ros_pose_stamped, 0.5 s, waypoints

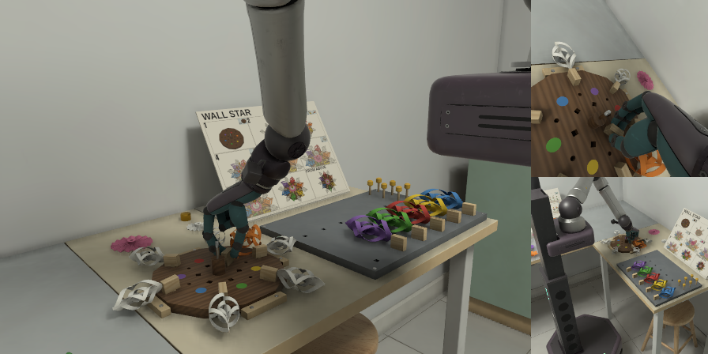R 510 172 26, 0 0 -100, 85 52 0, 11, tips 16 33 124, 24 60 125, 7 59 125, -10 43 56, -22 41 51. Base. Camera -92 581 339, 74 -62 -24, -65 -76 -3
pose: {position: {x: 0.5103, y: 0.1721, z: 0.0259}, orientation: {x: -0.487, y: -0.873, z: 0.000, w: 0.002}}
gripper: {position: 0.0109}
thumb: {thumb_x: 0.0158, thumb_y: 0.0335, thumb_z: 0.1243}
index: {index_x: 0.0240, index_y: 0.0599, index_z: 0.1251}
middle: {middle_x: 0.0069, middle_y: 0.0588, middle_z: 0.1253}
ring: {ring_x: -0.0100, ring_y: 0.0432, ring_z: 0.0556}
little: {little_x: -0.0219, little_y: 0.0415, little_z: 0.0506}
base: {forward: 0.0000, left: 0.0000, turn_left: 0.000}

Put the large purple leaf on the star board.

pose: {position: {x: 0.5025, y: 0.1593, z: 0.0788}, orientation: {x: -0.488, y: -0.873, z: 0.000, w: 0.002}}
gripper: {position: 0.0245}
thumb: {thumb_x: 0.0147, thumb_y: 0.0274, thumb_z: 0.1243}
index: {index_x: 0.0240, index_y: 0.0669, index_z: 0.1251}
middle: {middle_x: 0.0069, middle_y: 0.0663, middle_z: 0.1252}
ring: {ring_x: -0.0100, ring_y: 0.0407, ring_z: 0.0634}
little: {little_x: -0.0211, little_y: 0.0395, little_z: 0.0559}
base: {forward: 0.0000, left: -0.0001, turn_left: 0.000}
